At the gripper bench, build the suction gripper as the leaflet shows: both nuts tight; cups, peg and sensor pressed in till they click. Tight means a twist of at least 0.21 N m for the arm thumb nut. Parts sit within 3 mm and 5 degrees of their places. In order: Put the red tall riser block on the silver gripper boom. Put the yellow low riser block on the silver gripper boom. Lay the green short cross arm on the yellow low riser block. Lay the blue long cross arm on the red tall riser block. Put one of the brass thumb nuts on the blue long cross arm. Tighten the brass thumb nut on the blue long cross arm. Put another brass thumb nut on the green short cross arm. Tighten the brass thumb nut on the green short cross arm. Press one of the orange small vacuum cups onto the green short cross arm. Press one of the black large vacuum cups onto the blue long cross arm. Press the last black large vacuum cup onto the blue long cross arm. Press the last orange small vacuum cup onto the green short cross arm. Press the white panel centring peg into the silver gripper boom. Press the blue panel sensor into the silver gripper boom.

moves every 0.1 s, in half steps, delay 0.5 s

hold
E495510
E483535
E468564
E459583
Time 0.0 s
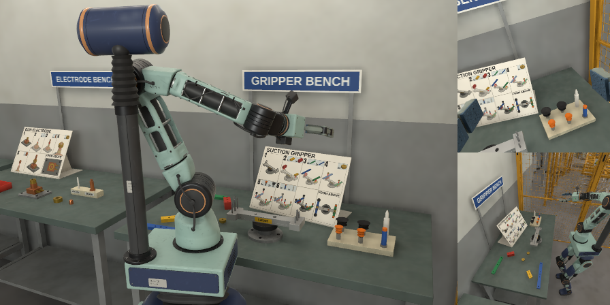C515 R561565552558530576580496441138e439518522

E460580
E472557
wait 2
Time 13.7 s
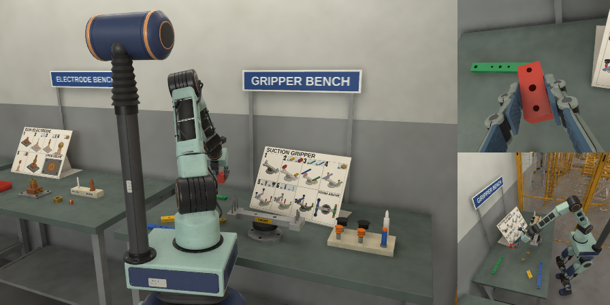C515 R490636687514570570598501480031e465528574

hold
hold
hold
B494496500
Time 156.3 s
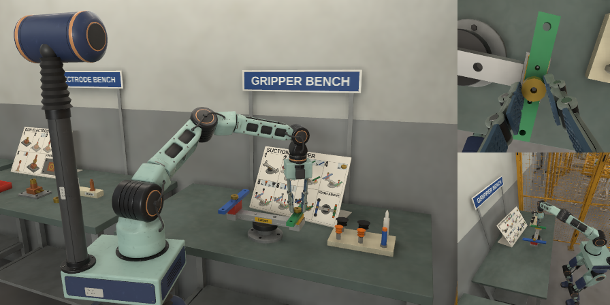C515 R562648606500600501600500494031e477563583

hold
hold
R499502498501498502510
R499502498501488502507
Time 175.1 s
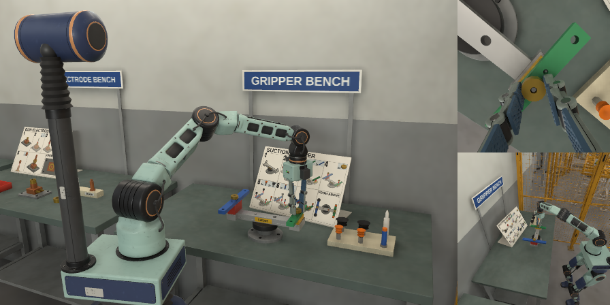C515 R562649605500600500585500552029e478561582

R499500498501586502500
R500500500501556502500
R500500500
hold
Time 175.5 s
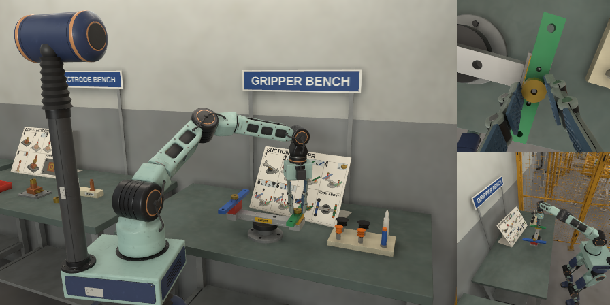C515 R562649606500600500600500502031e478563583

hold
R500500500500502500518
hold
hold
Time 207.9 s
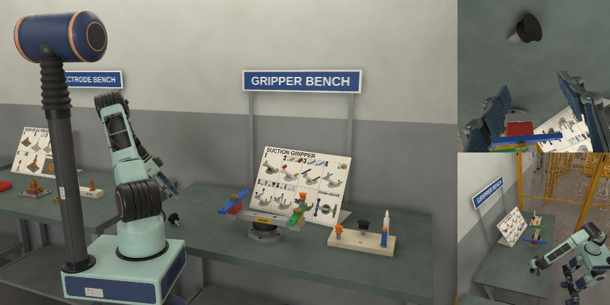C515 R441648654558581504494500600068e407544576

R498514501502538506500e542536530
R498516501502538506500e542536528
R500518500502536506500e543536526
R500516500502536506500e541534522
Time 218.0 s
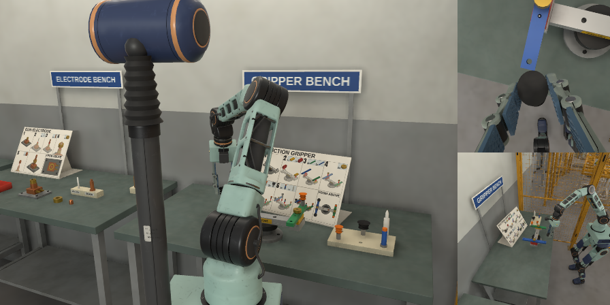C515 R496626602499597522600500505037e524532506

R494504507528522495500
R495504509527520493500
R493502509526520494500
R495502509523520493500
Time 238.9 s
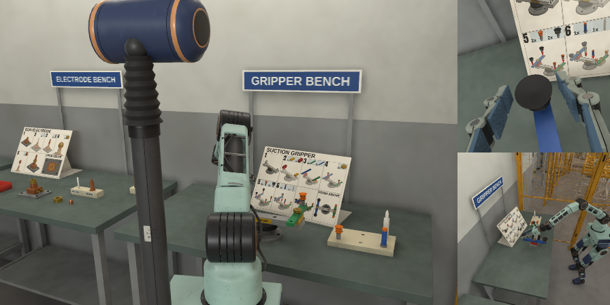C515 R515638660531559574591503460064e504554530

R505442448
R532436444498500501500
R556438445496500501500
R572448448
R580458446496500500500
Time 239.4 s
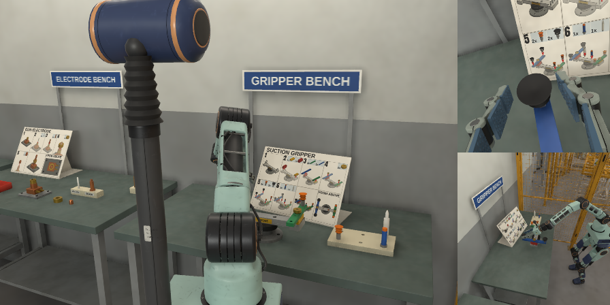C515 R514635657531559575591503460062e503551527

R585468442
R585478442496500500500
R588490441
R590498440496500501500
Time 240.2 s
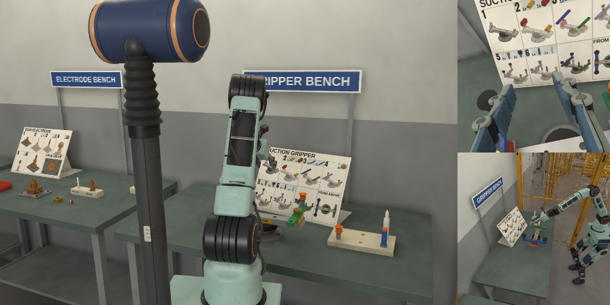C515 R536614634531561573592502460054e514527504

R582518446
R581532448
R566548456496500501500
R556558462
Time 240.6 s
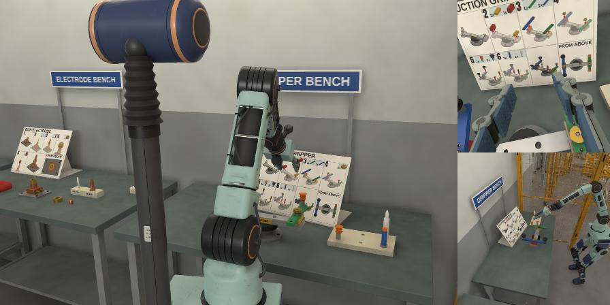C515 R558613619530563572591502460054e520523495

R556574462498502501500
R546582471498500501500
R546592471
R545598471496502500500e522546554
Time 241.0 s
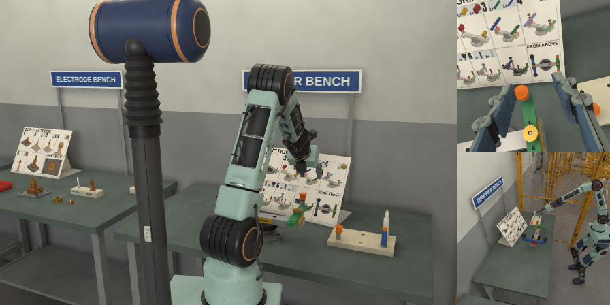C515 R577617606530564570591501460054e526522489

R536588477
R530572479
R520550486
R512530491
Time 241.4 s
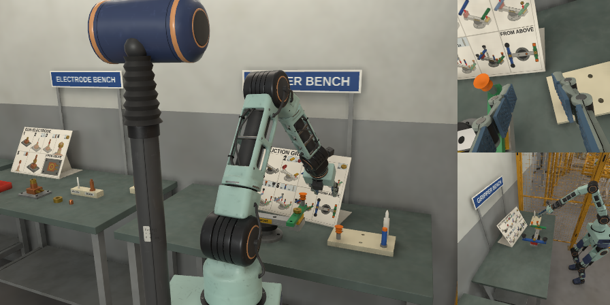C515 R588632598529566569592501460054e525527498

R505514496
hold
R500500500498500501500
hold
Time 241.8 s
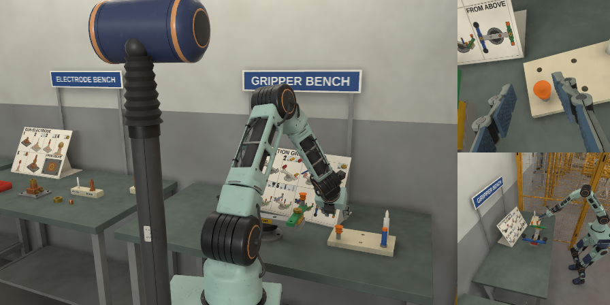C515 R597651592530567568591500460054e530537509

hold
hold
hold
hold
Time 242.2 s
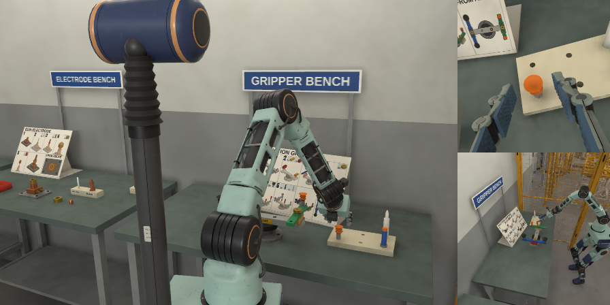C515 R598655591530567568591500459054e531539511

R498500501
hold
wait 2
R501512508
R503528518500500500488
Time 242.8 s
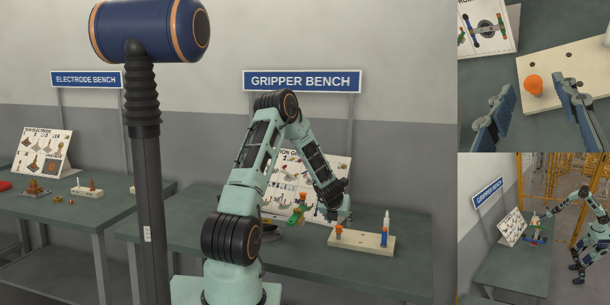C515 R598655591530568567591500459054e532539511

R506542526
R509546529
R509540522
R507530517
R503514507
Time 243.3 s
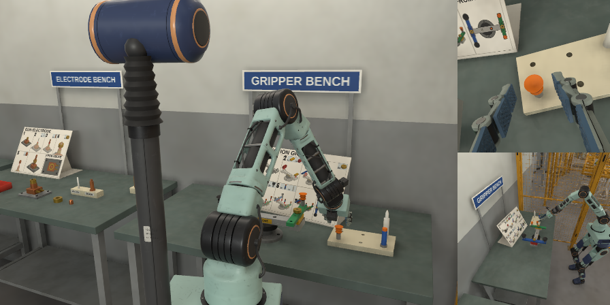C515 R598656592530568568591500459054e532540512

R501504502
hold
R502500499500500500472
hold
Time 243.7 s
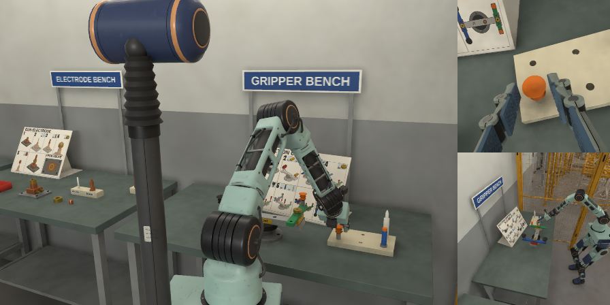C515 R600666597529568567591500460042e534548518

hold
hold
hold
hold
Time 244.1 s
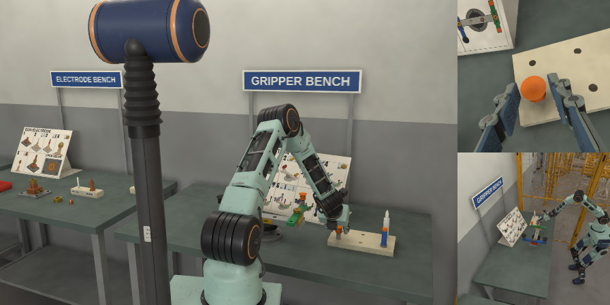C515 R600668598530568568591500460042e534550519

hold
hold
R500486500
R499470498
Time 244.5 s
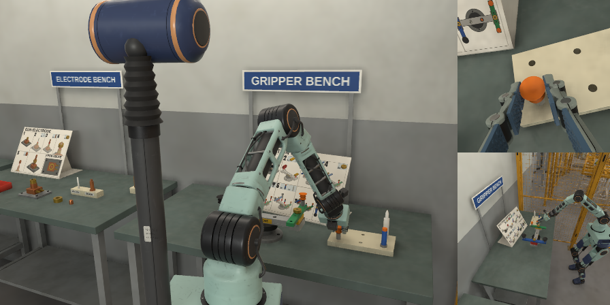C515 R600668598530568568592500460030e534550519

R495454493
R487446484
R473448464
R456456449
R440456453
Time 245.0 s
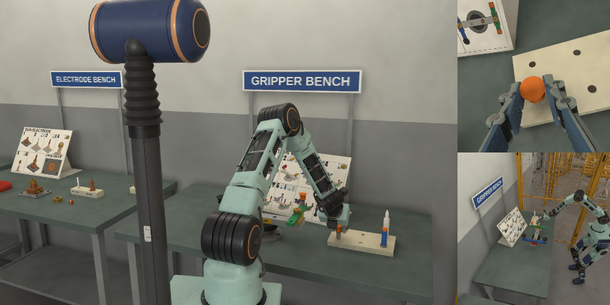C515 R600666598530568567591500460029e534549519

R427454469
R418448488
R413444503
R409442510
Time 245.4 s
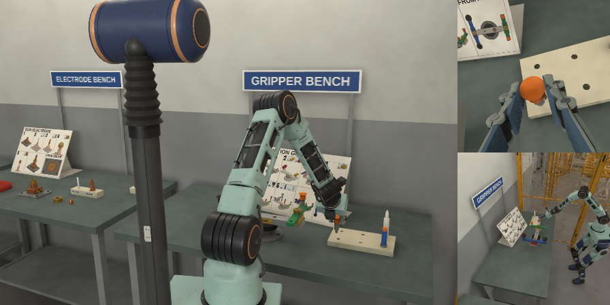C515 R596655593530567568591500459029e531540512

R409442510
R415448508498500501500
R422460510e444480468
R449498507e450500505
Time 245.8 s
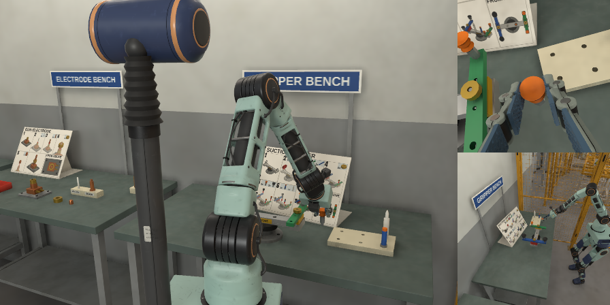C515 R580643587530567568591500459029e519528503

R476532505e460518533
R495536504e473520535
R500520500e483514522
R499512498
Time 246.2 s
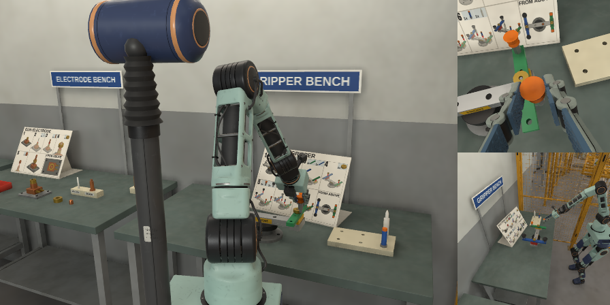C515 R561631590530567567591500459029e506520493

R500512500
hold
R500502500
hold
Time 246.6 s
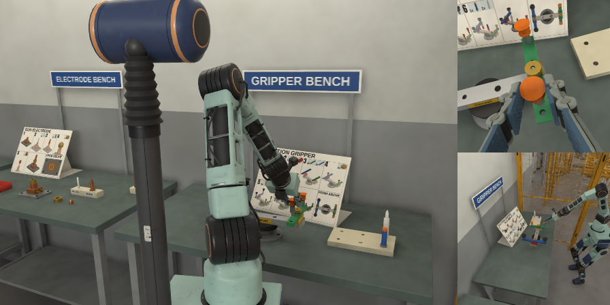C515 R556635591530568567591500459029e497522497

hold
R496502495
R494504491501500502500
R494504491
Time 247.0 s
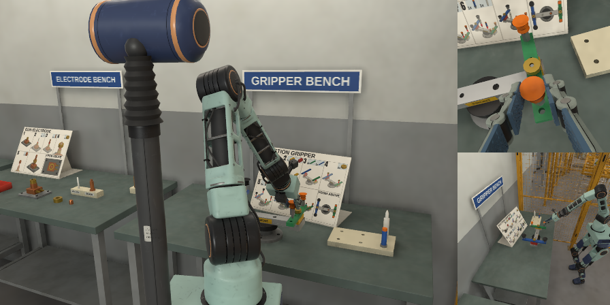C515 R556637591530568567591500459029e496524499

R496506491503500501500
R498510494
R499514498
R498516501
R500514500
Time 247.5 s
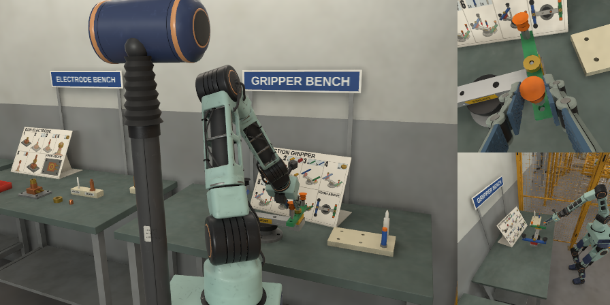C515 R555638590530568568591500459029e495524499

R500508500
hold
hold
R500504500
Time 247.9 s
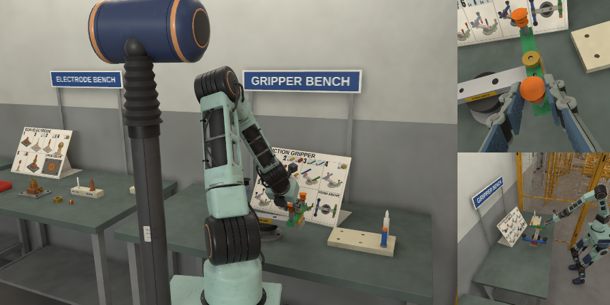C515 R555639589529567568591501459029e494525501

R500510500
R500514500
R500520500
R500524500
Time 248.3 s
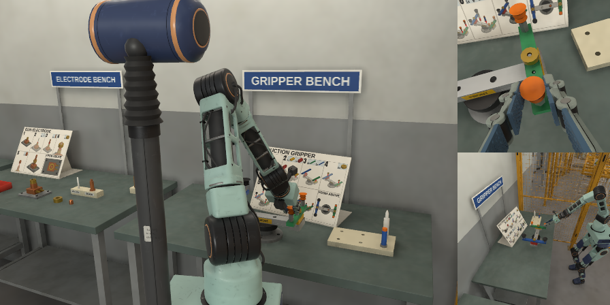C515 R555642589529567568591501459029e494526502

R499528498
hold
hold
R500518500
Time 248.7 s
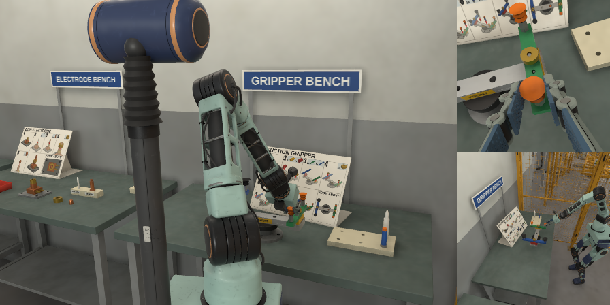C515 R555643589530566569591502459029e493527504

R500510500
R502502499494500502500
R502494499
R502492499
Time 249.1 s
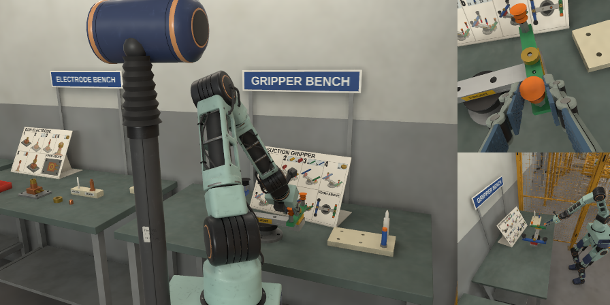C515 R554643589530565570591502460029e492528505

hold
hold
R500492500502500499519
hold
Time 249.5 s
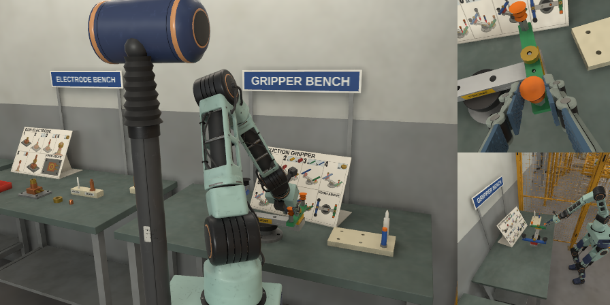C515 R554643589529567568591502460029e494527503

hold
hold
hold
hold
hold
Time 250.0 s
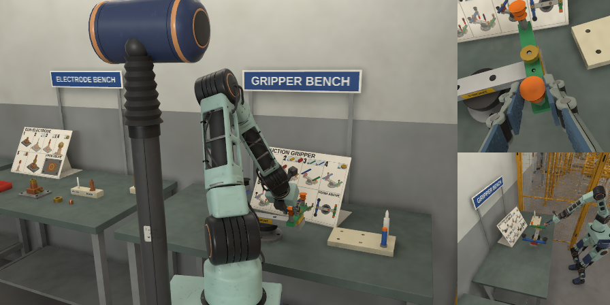C515 R554643589529567568591502459030e494526503

hold
hold
R496486489
R493470477500500500497
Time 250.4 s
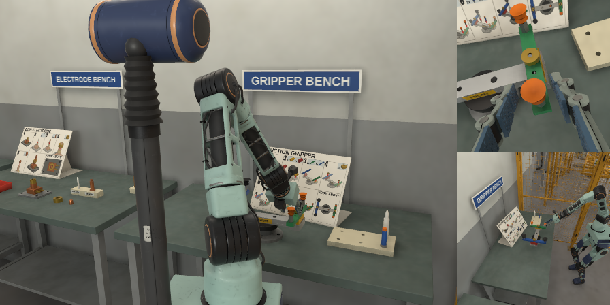C515 R555642589529567568591502459049e494526502

R494448464
R501436454500502500500
R520428453500504500500
R543424457500504500500
R561432465500506500500
R571438474501508497500
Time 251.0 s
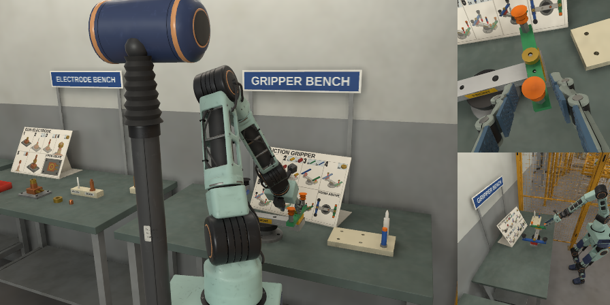C515 R554638587529567568591502459048e494523498

R577450482501508497500
R582460491501506497500
R594472497501506497500
R597486504502506499500
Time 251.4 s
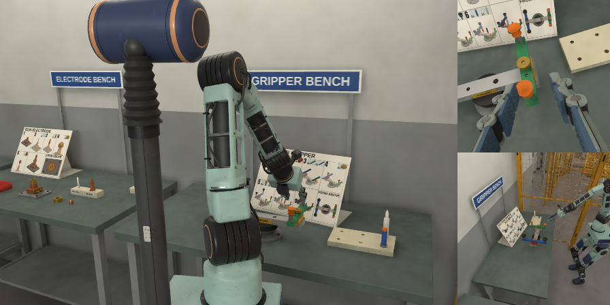C515 R558623577531567568590502457046e500514478

R598502513500508500500
R600514518499508498500
R593528523501508497500
R585540524502508499500
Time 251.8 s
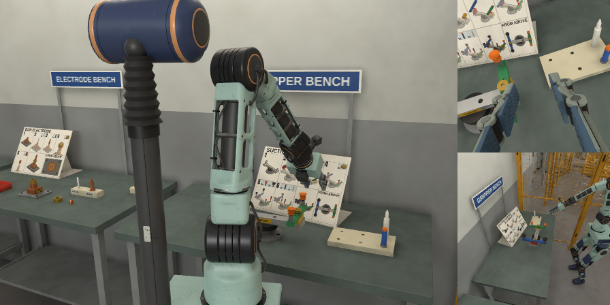C515 R572613572535566567588501453046e507512469

R582552527502508499500
R575562532501508497500
R572572534501508497500
R570578535501508497500
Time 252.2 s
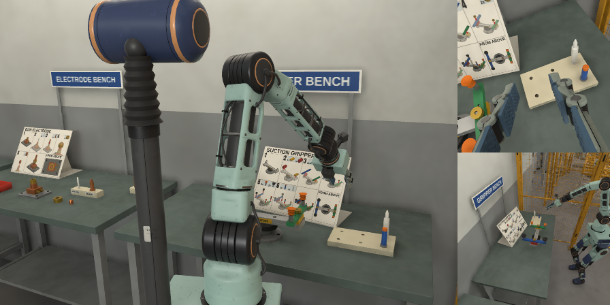C515 R596613573538567564586501448046e514516480

R568578535501508497500
R565576534503508497500
R558570531504506499500
R552560527502506499500
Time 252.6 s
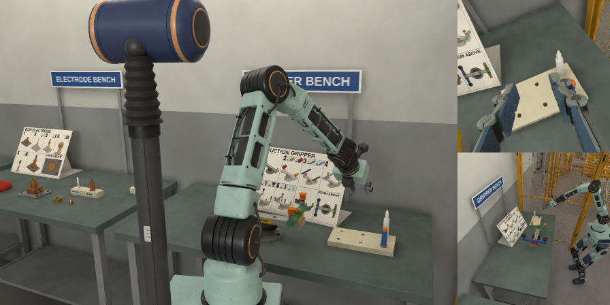C515 R612622578541566563583501444046e524525496

R538542519
R522526513501504497500
R509510507
hold
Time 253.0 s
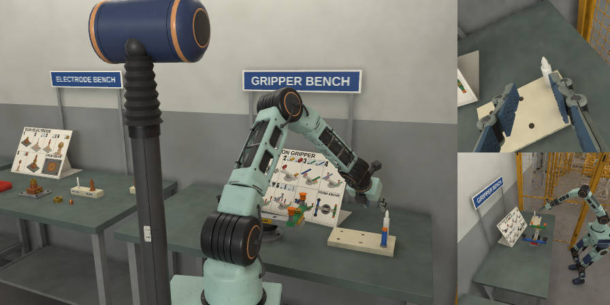C515 R629642586546565560579500439046e535541511

R500500500
hold
hold
R501506504
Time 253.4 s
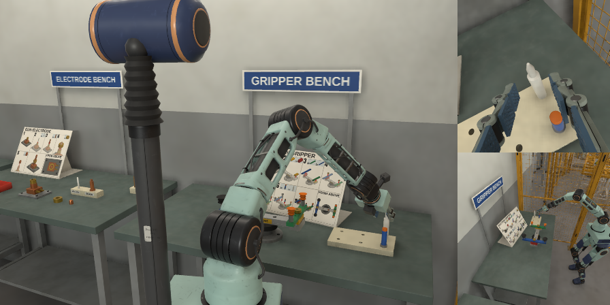C515 R638652590548565559578501437046e542552517

R505514507500500500485
R512526513
R516534519
R520540522
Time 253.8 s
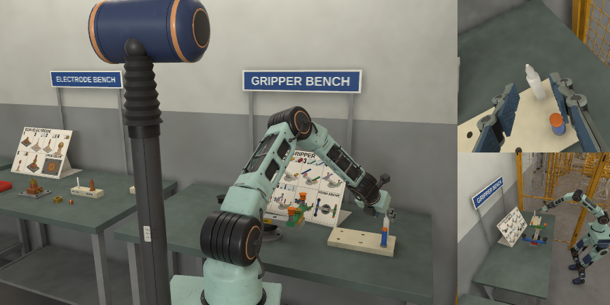C515 R638652591548564559577500437046e541552517

R520540522
R516536517
R509524512
R507510506
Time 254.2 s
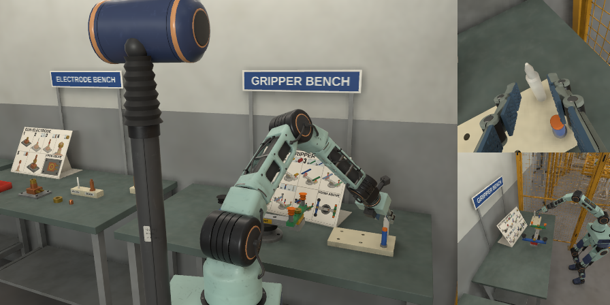C515 R639655592548564559577500437041e543555519

R503504501
hold
R500500500500500500470
hold
